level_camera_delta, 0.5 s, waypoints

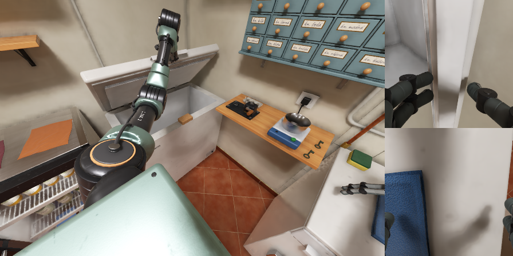R 612 491 127, 0 100 0, -65 0 76, 126, tips 0 -75 146, 12 74 147, -12 74 147. L -126 204 827, -17 66 73, -45 -71 54, 40, tips 0 31 146, 12 -27 147, -12 -26 147. Camera 1412, 0 69 72, 100 0 0

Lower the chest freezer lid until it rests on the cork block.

R500500500500500500500 L499502501500500500485t500496499i500502500m500502500
